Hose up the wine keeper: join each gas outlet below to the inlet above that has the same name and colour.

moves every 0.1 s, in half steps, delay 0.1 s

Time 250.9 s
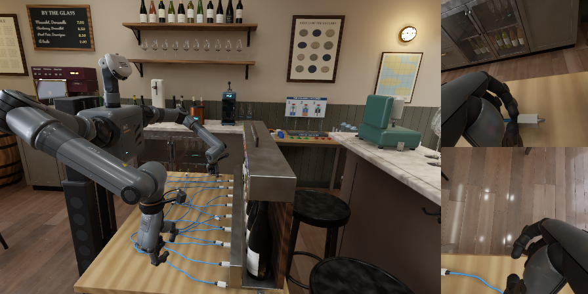C517 R463616386538580546454560435011t517527607i526566609m506543575r487541567e377523387 L491651603524597497538488408000t516465607i524447608m506456569r487460562e430555625

L457398504482502498500t502492497i499507497m500500497r500500497
L448396502479500492500t502491496i499509496m500500497
L442396502479498484500t503489495i499510494m500500497r500499498
L441398501478494471500t503487494i499511493m500500497
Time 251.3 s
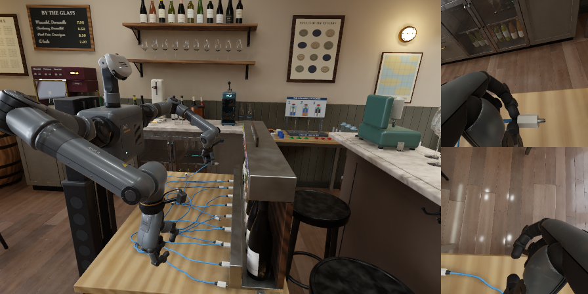C517 R464616386538580546454560435011t517527607i526566609m506543575r487541567e377524387 L483631604529595485537474411000t516465607i524447609m506456566r487460559e411537632

L439398499477492461500t504486493i499512492m500499498r500499499
L439400499477490464500r500499499e347408470
L450418500476490474500r500499499e364436462
L493490498474496489500r500499499
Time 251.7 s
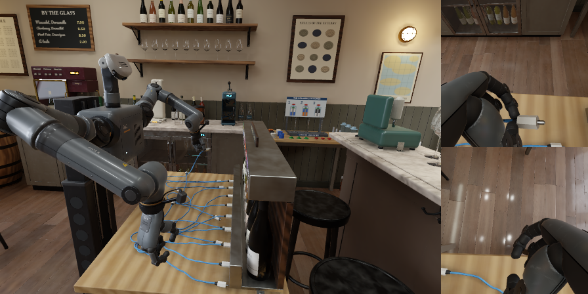C517 R463616386538580546454560435011t517527607i526566609m506543575r487541567e377524387 L471609603553581474534452419000t515464607i524448608m506455564r487458557e381518627

L538566500473504506500
L564606504471512522500
R506500503 L566612504472516529500
L559608499476518530500
